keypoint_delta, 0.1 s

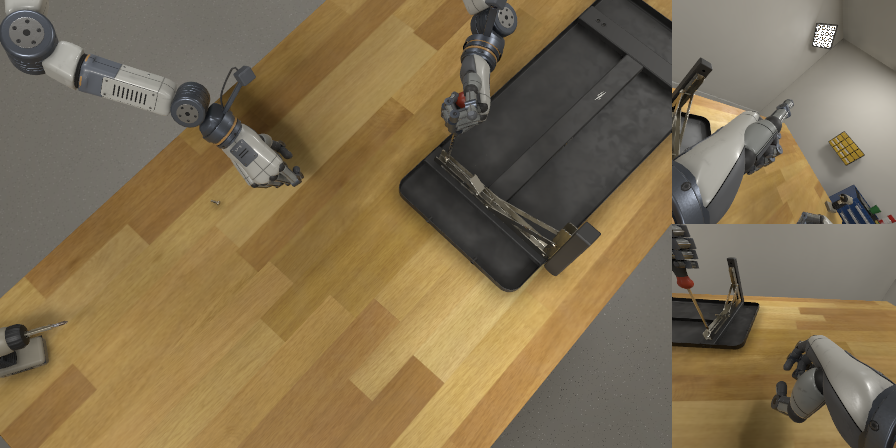R -111 1104 503, 52 83 21, 47 -7 -88, 9, tips 18 30 106, 18 64 108, 6 43 74, -10 40 66, -22 39 59. L 121 943 504, -86 3 -50, -50 2 86, 0, tips 66 -95 80, 22 -36 65, 5 -33 66, -12 -32 67, -28 -38 70. Camera 1205, -3 94 33, 100 3 0

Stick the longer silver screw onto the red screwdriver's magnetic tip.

R500500500498501504503500496t500500500i500500500m500500499r500500500l500500500 L500502500500499500500499500t498499500i500497494m500496494r501499496l500500498
